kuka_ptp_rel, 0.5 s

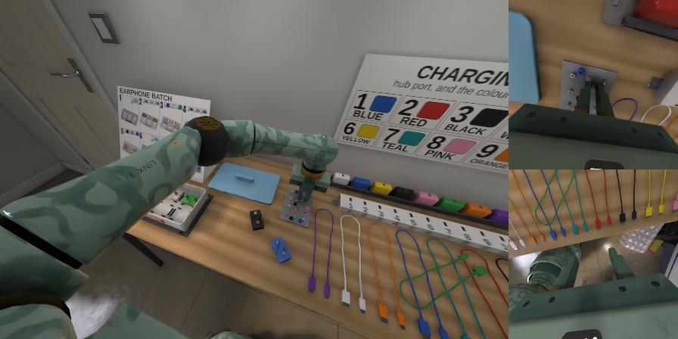R joints 121 107 -96 135 139 -127 73, 304 -439 931, 1 0 -100, 0 -100 0, 56. L joints 100 -2 -109 57 122 -86 82, 584 -14 779, 0 0 -100, -2 -100 0, 11. Torso joints 223. Base. Camera 194 27 1260, 67 24 -70, 34 -94 0

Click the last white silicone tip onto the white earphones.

R: PTP_REL {A1 -0.01, A2 0.00, A3 0.06, A4 0.06, A5 0.05, A6 -0.04, A7 0.08}
L: PTP_REL {A1 3.28, A2 2.16, A3 0.89, A4 4.23, A5 2.15, A6 -2.38, A7 2.34}
L: GRIP(6.2)
